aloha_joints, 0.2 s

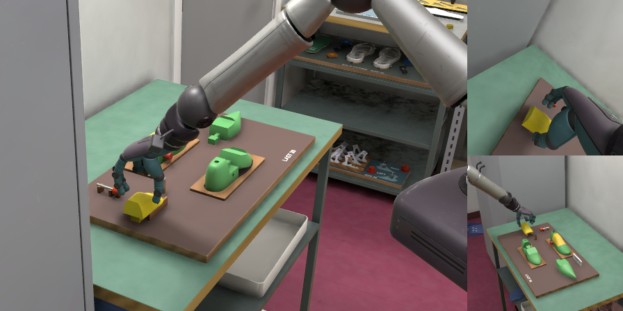R joints -35 56 9 80 -57 12 57, 550 428 80, 0 0 -100, 83 56 0, 59, tips 15 10 124, 23 84 125, 6 85 125, -10 40 66, -21 39 59. Torso joints 767. Camera -505 904 784, 74 -48 -47, -52 -85 6
[-0.612, 0.978, 0.162, 1.399, -0.995, 0.206, 0.990, 0.62, 0.015, 0.010, 0.124, 0.023, 0.084, 0.125, 0.006, 0.085, 0.125, -0.010, 0.040, 0.066, -0.021, 0.039, 0.059, 0.767]

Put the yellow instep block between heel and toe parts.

[-0.661, 1.024, 0.087, 1.385, -1.005, 0.151, 1.044, 0.61, 0.015, 0.009, 0.124, 0.023, 0.085, 0.125, 0.006, 0.084, 0.125, -0.010, 0.040, 0.067, -0.021, 0.039, 0.060, 0.767]
